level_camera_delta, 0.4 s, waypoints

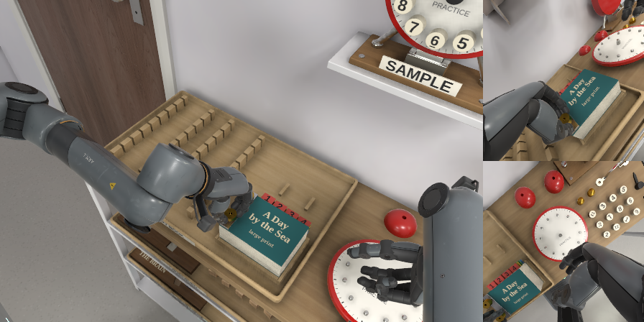R 210 560 269, -78 52 34, 48 85 -21, 45, tips 17 16 123, 26 78 125, 6 78 124, -13 40 66. L -7 625 408, 0 100 0, -78 0 -62, 18, tips 17 -29 123, 25 -63 124, 6 -64 123, -13 -40 61. Base. Camera 727, 2 75 66, 100 -2 0

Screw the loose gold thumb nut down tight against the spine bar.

R500500500500500500501t500500500i500500500m500500500r500500500 L500501500499587501484t501486496i500506498m500504499r500499496 B500500500
